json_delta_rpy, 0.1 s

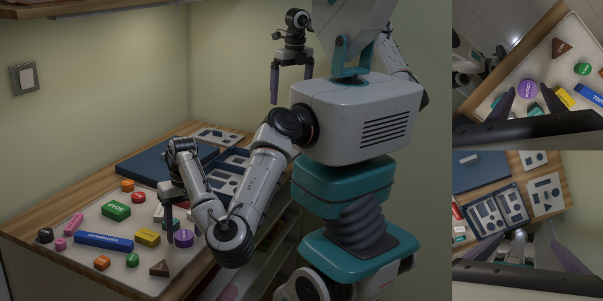R 367 -61 1094, 0 0 -100, 0 -100 0, 128. L 181 437 831, 0 1 -100, 12 99 1, 68. Base. Camera -663 836 1523, 77 -48 -42, -52 -85 2

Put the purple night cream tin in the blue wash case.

{"left": {"grip": 0.38}}
